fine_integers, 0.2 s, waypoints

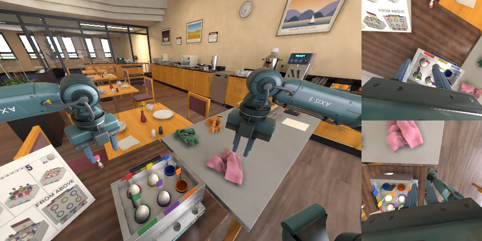R 322 -305 314, -1 1 -100, -84 -54 1, 22. L 464 106 305, 16 8 -98, 50 -87 1, 56. Base. Camera 115 -30 584, 82 -29 -49, -33 -94 0
32159,-30539,31381,-27571,15054,197,2190,46381,10603,30520,-29850,-7958,-2796,5625,0,0,0

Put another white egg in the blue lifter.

32163,-30531,31381,-27581,15058,190,2190,46108,17387,30909,-29095,-10079,-2488,5625,-11,17,0
